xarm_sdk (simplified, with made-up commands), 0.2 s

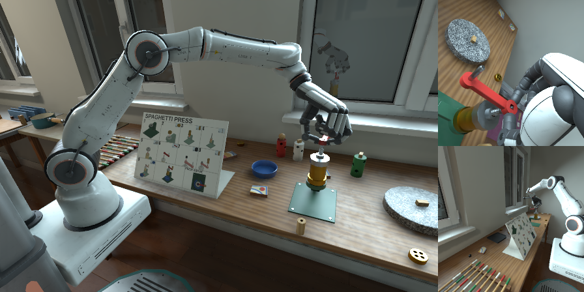R 456 -602 1043, -30 -2 -95, -10 -99 5, 6, tips 24 47 153, 25 87 155, 9 61 98, -14 57 88, -30 57 80. Base. Camera -248 -620 1397, 78 42 -46, 44 -89 -7
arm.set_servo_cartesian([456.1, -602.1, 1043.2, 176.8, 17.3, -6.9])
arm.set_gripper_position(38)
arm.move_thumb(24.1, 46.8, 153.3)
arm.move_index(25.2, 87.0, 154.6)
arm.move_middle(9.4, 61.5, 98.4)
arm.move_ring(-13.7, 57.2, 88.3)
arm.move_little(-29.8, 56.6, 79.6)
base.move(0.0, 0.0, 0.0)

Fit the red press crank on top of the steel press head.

arm.set_servo_cartesian([455.9, -602.8, 1039.1, 176.8, 17.3, -6.9])
arm.set_gripper_position(0)
arm.move_thumb(25.6, 59.9, 147.7)
arm.move_index(27.2, 74.2, 149.8)
arm.move_middle(9.4, 61.5, 94.4)
arm.move_ring(-13.7, 58.2, 84.3)
arm.move_little(-29.8, 57.6, 76.6)
base.move(0.0, -0.2, 0.0)
